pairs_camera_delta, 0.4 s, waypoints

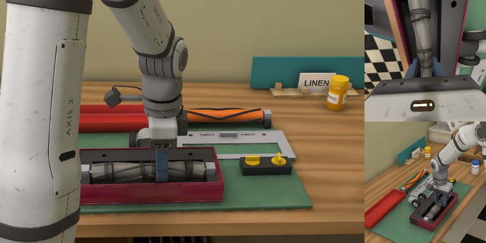R -39 87 960, -3 88 47, -8 -48 88, 37. Base. Camera 587, 3 -88 -47

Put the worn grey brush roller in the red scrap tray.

position x=-8 y=-52 z=-3 grip=-10 | base forward=+0 left=+0 turn_left=+0.0
